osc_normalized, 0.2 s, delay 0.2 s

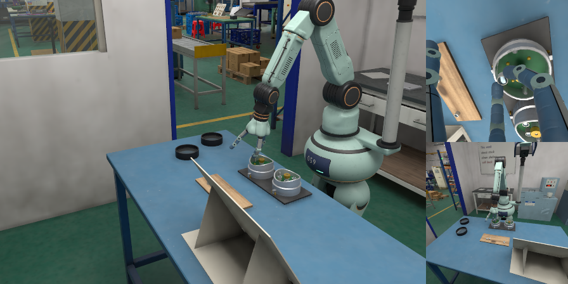R 391 -55 105, 12 -12 -99, -67 72 -17, 66, tips 0 -89 145, 15 9 148, -14 9 148. Base. Camera 1201 1089 749, -44 -81 -39, -88 48 0

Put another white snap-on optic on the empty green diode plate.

[-0.003, 0.000, 0.002, 0.000, 0.000, 0.000, 0.10, 0.000, 0.000, 0.000, 0.000, 0.000, 0.000, 0.000, 0.000, 0.000, 0.000, 0.000, 0.000]
